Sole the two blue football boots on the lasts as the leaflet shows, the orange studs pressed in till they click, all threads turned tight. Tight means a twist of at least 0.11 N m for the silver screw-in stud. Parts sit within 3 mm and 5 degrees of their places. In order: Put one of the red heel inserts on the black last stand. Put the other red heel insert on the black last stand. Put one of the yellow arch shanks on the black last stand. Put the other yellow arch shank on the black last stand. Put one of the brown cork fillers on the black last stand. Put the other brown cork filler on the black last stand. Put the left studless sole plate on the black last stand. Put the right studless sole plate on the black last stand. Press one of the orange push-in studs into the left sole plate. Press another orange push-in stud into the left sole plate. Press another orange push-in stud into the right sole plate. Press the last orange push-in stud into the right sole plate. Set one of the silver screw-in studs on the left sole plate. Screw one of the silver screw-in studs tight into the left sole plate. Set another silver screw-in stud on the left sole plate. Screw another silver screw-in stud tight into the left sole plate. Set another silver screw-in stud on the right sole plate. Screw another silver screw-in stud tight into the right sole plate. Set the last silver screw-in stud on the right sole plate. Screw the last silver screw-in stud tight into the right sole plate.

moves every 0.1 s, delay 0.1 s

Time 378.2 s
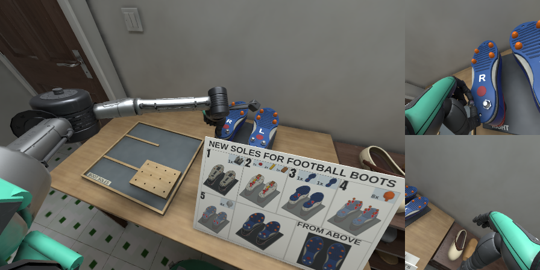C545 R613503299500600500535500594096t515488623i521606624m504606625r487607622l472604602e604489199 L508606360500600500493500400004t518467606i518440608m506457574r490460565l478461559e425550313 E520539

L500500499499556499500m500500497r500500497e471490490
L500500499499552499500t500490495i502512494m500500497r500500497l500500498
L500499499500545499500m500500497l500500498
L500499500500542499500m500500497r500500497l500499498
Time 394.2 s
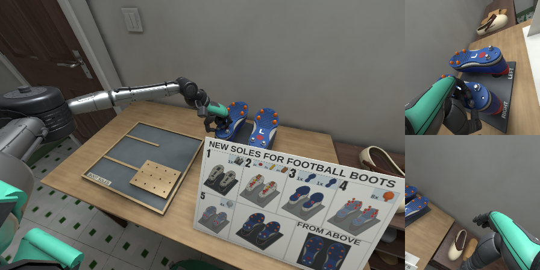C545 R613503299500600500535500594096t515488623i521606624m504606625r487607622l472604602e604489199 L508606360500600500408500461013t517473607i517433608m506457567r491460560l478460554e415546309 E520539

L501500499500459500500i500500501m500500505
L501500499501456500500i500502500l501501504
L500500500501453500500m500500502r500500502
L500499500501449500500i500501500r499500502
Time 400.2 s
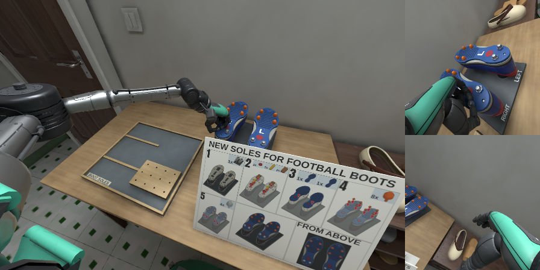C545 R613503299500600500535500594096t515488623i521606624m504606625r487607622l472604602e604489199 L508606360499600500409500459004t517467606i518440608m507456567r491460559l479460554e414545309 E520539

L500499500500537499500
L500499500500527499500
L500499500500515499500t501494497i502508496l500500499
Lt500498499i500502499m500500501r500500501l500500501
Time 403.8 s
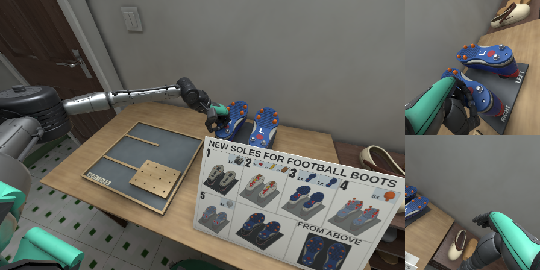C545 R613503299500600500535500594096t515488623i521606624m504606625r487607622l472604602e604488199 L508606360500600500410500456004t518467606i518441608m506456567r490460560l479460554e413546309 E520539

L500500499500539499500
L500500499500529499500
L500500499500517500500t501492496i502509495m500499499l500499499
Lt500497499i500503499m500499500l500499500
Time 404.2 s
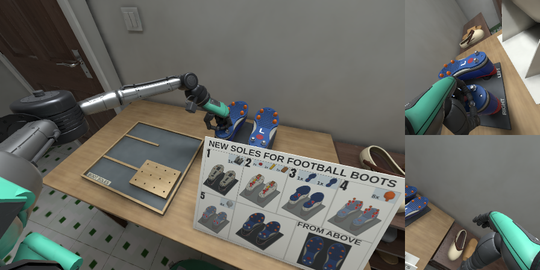C545 R613503299500600500535500594096t515488623i521606624m504606625r487607622l472604602e604488199 L508606359501600501400501503004t518467606i518441608m506456564r490459557l479460552e419549310 E520539

Lt500501500i500499500m500500501r500500501l500500501
Lt500502500l500501501
L499500500500497500500t500503500i500498500
L499500500500482500500t500503500i500498500e488493497
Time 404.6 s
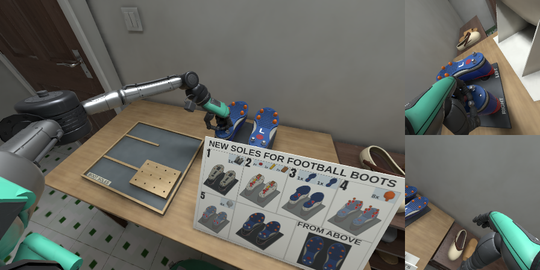C545 R613503299500600500535500594096t515488623i521606624m504606625r487607622l472604602e604488199 L508606359500600501400500506006t517468606i518439608m506456565r490459558l478460553e420550311 E520539

L499500500500466500500t500506501i499493500m500500501r500500501l501500501
L499499500500458500500t500504500i499492499m500501505r500500502l500500503
L499500499500458500500i499492499m500500506
L500500499500459499500i499496500m500500506r500499504
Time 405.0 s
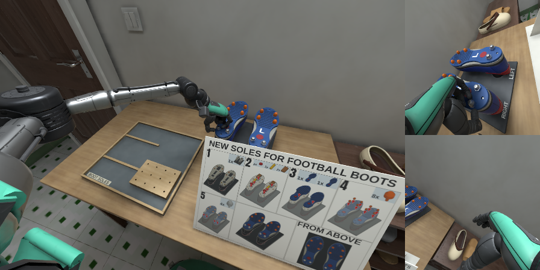C545 R613503299500600500535500594096t515488623i521606624m504606625r487607622l472604602e604488199 L508606360500600500409500458014t517474607i517432608m506457568r490459560l478460554e414546309 E520539

L501499499500457500500i500501500m500500504r500500504l500500502
L500499500500453500500m500500503
L500499500501450500500r500500502
L500500500501447500500r500500502l501500502
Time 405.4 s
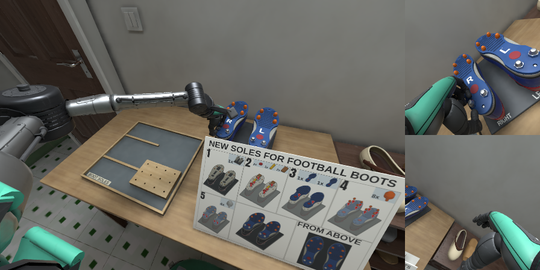C545 R613503299500600500535500594096t515488623i521606624m504606625r487607622l472604602e604488199 L508606359501600500454500411015t517474606i517432607m506457573r490459564l478460557e414545309 E520539

L501500499500445501500
L500500500500444501500e548507511
L500499499500454501500t500496500i500504500l500501501
L500499498500472501500l500501501
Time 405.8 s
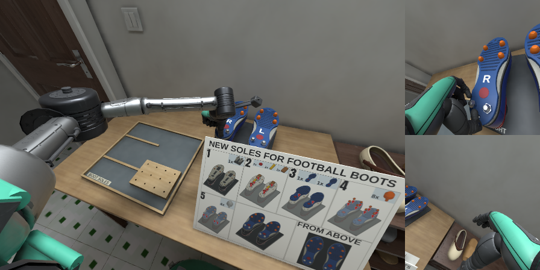C545 R613503299500600500535500594096t515488623i521606624m504606625r487607622l472604602e604489199 L508606359502600501530500405014t517474606i517432607m506457574r490459566l479460559e429550313 E520539

L500501498499486501500t500496500i500505500
Li501505500
Lt500498500
Lt500498500i501505500
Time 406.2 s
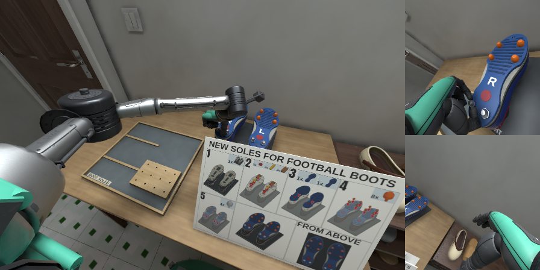C545 R613503299500600500535500594096t515488623i521606624m504606625r487607622l472604602e604489199 L508606359501600501547500412007t517469606i518438608m506457574r490459566l479461559e436551314 E520539

L500499500t500497500i500505500
Lt500497500i499500500
Lt500499499i500502499
L500500500500512501500t501493496i502508495m500500498r500500498l500499498
L500501501500533500500t502486492i503515491m500500497r500500497l501500497
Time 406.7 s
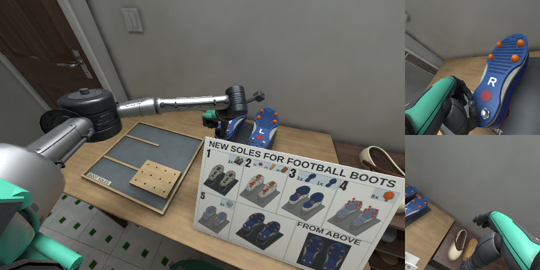C545 R613503299500600500535500594096t515488623i521606624m504606625r487607622l472604602e604488199 L508606359501600500546500411004t517467606i518440608m506457574r490459566l479461559e436551314 E520539

L500500501500549500500t502481489i504519487m500500497e457490493
L500500500500555500500t503481489m500500497r500500497l501499498
L501500500500555500500t503479488i502520487m500500497r500500497l501500498
L500500499500555499500m500500497l500500498e469491490
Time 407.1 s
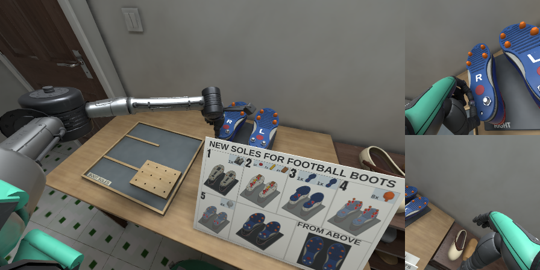C545 R613503299500600500535500594096t515488623i521606624m504606625r487607622l472604602e604489199 L508606360500600500477500403003t517467606i519441608m506457570r490459562l479460556e422548312 E520539

L500500499500552499500m500500497r500500497l500500498
L500501499500546499500m500500497l500500498e490492497
L500500500500541500500
L500500500500540500500m500500497r499499498l500499498
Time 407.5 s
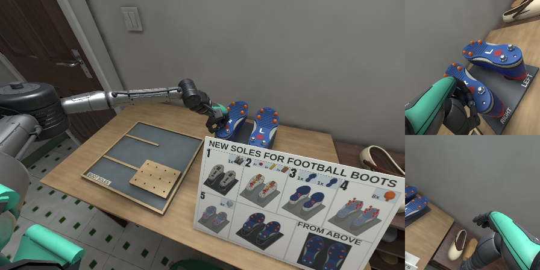C545 R613503299500600500535500594096t515488623i521606624m504606625r487607622l472604602e604488199 L508606360500600501418500443003t518467607i518440608m506456566r491460559l479460553e413544309 E520539

L500500500500540499500
L501500499499536499500
L501501498499528500500i505521485m500499499r500499498l500499499
L500501498500519500500
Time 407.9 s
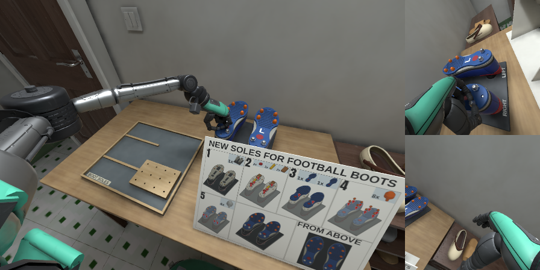C545 R613503299500600500535500594096t515488623i521606624m504606625r487607622l472604602e604488199 L508605360501600500400501493004t521467607i518440609m506456564r490459557l479459552e417547310 E520539

L500501497500511500500
L500501497500506500500
hold
hold
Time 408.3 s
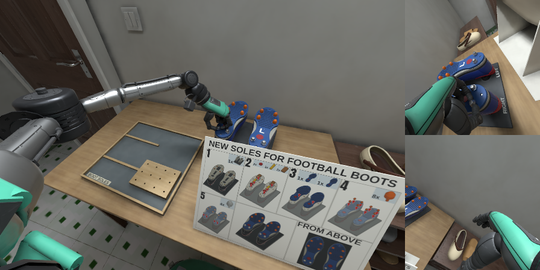C545 R613503299500600500535500594096t515488623i521606624m504606625r487607622l472604602e604488199 L508605360501600501400501507004t523467607i518440609m506456563r490458556l478459551e420548311 E520539

Lt496480487i505522484r500499500
hold
Lt497489494i502512493
Lt501500500i500501500r500501500
Lt500501500i500499500
Lt501502500i500498500
Lt500503500i500497500
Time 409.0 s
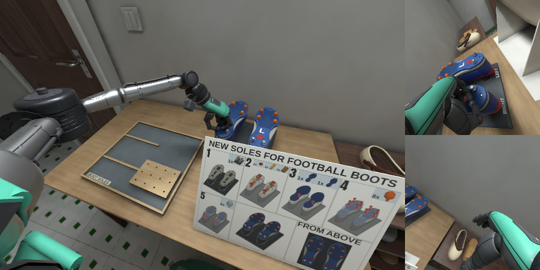C545 R613503299500600500535500594096t515488623i521606624m504606625r487607622l472604602e604488199 L509605360501600501400501507005t523467607i518439609m506456563r490458556l478459551e420549311 E520539

Lt500503500i499497500
Lt498506500i499492500m500501504r500500503l500500502
Lt496504500i499492499m500500506r500501504l500501503
Lt495503500i499492499m500500506r499499505l501502506
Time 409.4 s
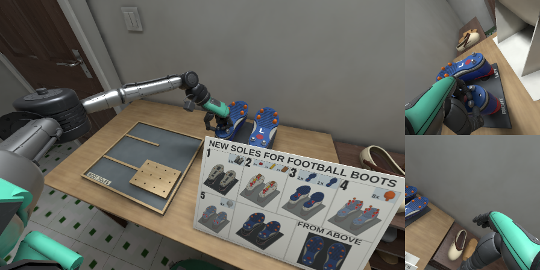C545 R613503299500600500535500594096t515488623i521606624m504606625r487607622l472604602e604488199 L508606359501600501400501508010t523471607i518436608m506456564r490459557l478459551e420549311 E520539

Lm500500506r500501505
L500495500i500501500m500501505r500501504l500500503
L500486501r500502503l500500502
L499479502t499507500i500496500m500500502r500500502l500500502
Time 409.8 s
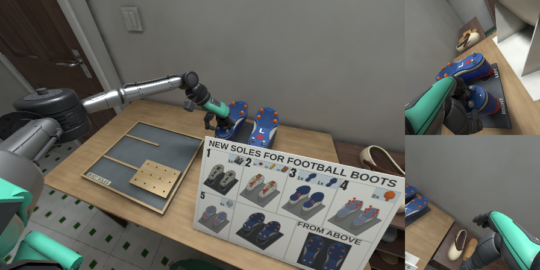C545 R613503299500600500535500594096t515488623i521606624m504606625r487607622l472604602e604488199 L508605359501600500400501508016t518474607i517429607m506456572r490459563l479461557e420548311 E520539

L499477502500499500500r500500502e498488501
L495473504
L488466507
L477465512
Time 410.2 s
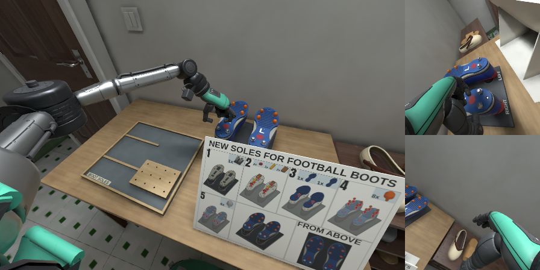C545 R613503299500600500535500594096t515488623i521606624m504606625r487607622l472604602e604488199 L507595361501600501400501507024t517480607i517426608m506457574r490460566l479461559e419544311 E520539

L467467519
L462471521
L461472522e494486499
L467476518e497487500
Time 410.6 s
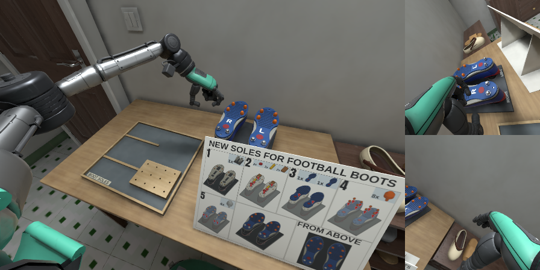C545 R613503299500600500535500594096t515488623i521606624m504606625r487607622l472604602e604488199 L495581368501600501400501507025t517481607i517425608m506456574r490460566l479461559e415540310 E520539

L476481514500500501500
L486489508
L494496503
hold
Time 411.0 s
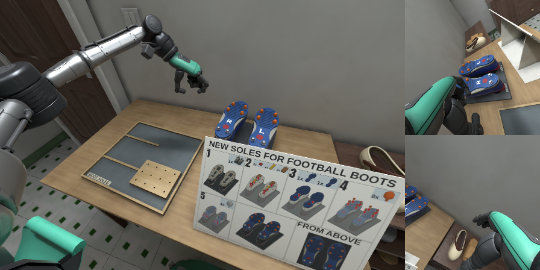C545 R613503299500600500535500594096t515488623i521606624m504606625r487607622l472604602e604488199 L484573374501600501400501507025t517481607i517425608m506456574r490460566l479461559e414536310 E520539

L500500500
hold
hold
hold
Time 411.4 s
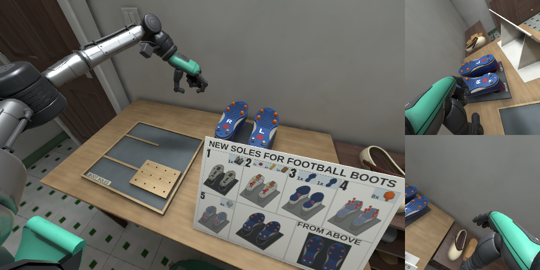C545 R613503299500600500535500594096t515488623i521606624m504606625r487607622l472604602e604488199 L484573374501600501400500507025t517481607i517425608m506456574r490460566l479461559e414536310 E520539

hold
hold
hold
hold
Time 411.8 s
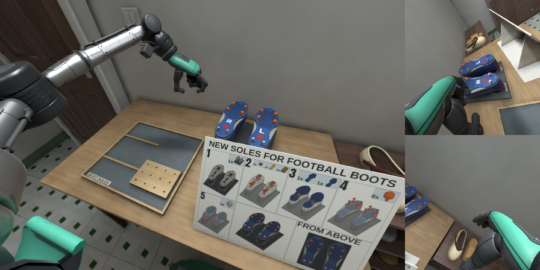C545 R613503299500600500535500594096t515488623i521606624m504606625r487607622l472604602e604488199 L484573374500600501400500507025t517481607i517425608m506456574r490460566l479461559e414536310 E520539

done
